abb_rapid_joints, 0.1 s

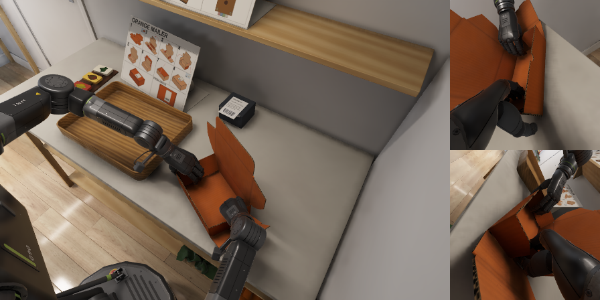R joints 41 29 -43 78 75 -58 -75, 545 -118 21, 37 7 -93, 1 100 7, 0, tips 15 44 121, 19 57 125, 4 53 125, -12 50 121, -27 49 109. L joints 72 41 -94 96 64 -39 -1, 493 108 34, 12 10 -99, -49 87 2, 66, tips 15 -9 125, 21 -90 126, 4 -90 125, -12 -95 121, -26 -92 108. Torso joints 307. Base. Camera 267 -421 894, 38 49 -78, 80 -60 1
T_ROB_R: MoveAbsJ [41.2,29.0,-42.7,78.3,75.3,-58.3,-75.1], vmax, fine, tool0;
T_ROB_R: g_MoveTo 0.0;
T_ROB_R: Set_thumb [15.3,44.4,121.3];
T_ROB_R: Set_index [18.8,56.6,125.5];
T_ROB_R: Set_middle [3.9,52.8,125.2];
T_ROB_R: Set_ring [-11.9,49.5,121.0];
T_ROB_R: Set_little [-27.4,49.1,108.6];
T_ROB_L: MoveAbsJ [71.9,40.9,-94.4,95.8,64.2,-38.8,-0.7], vmax, fine, tool0;
T_ROB_L: g_MoveTo 65.9;
T_ROB_L: Set_thumb [15.2,-8.8,124.8];
T_ROB_L: Set_index [20.9,-89.9,125.7];
T_ROB_L: Set_middle [4.0,-89.5,125.0];
T_ROB_L: Set_ring [-11.9,-94.6,121.4];
T_ROB_L: Set_little [-25.7,-91.8,108.2];
Set_torso [307.2];
Set_base [0.0,0.0,0.0];

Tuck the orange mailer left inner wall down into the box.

T_ROB_R: MoveAbsJ [40.6,28.3,-43.5,75.8,75.1,-58.3,-76.4], vmax, fine, tool0;
T_ROB_R: Set_thumb [19.7,71.2,106.6];
T_ROB_R: Set_index [19.7,35.3,116.0];
T_ROB_R: Set_middle [5.2,42.5,120.0];
T_ROB_R: Set_ring [-11.7,46.1,119.2];
T_ROB_R: Set_little [-27.3,49.0,108.5];
T_ROB_L: MoveAbsJ [72.7,40.0,-94.7,90.7,77.5,-37.9,-14.8], vmax, fine, tool0;
T_ROB_L: g_MoveTo 58.7;
T_ROB_L: Set_thumb [15.2,-12.8,124.8];
T_ROB_L: Set_index [20.9,-85.9,125.7];
T_ROB_L: Set_middle [4.0,-85.5,125.0];
T_ROB_L: Set_ring [-12.0,-94.1,121.5];
T_ROB_L: Set_little [-27.5,-90.4,108.9];
Set_torso [306.3];
